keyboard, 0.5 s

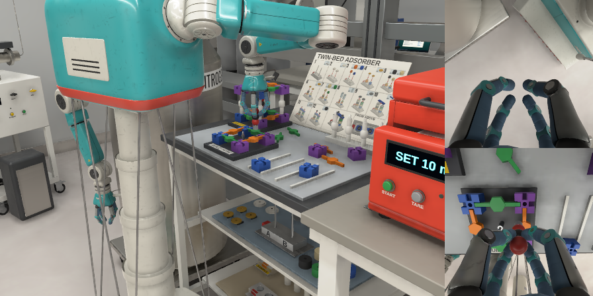R 93 366 1346, 1 100 0, -18 0 -98, 14, tips 0 -14 123, 14 0 122, 0 13 123, -13 0 122. L -489 829 1508, 0 100 0, 76 0 -64, 20, tips 0 17 123, 17 0 123, 0 -17 123, -17 0 123. Base. Camera 1361, -1 34 94, 100 4 0

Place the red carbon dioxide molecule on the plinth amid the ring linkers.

R> a38 f6 w22 q1 x14 thumb 0 1 0 index -1 -1 0 L> x1
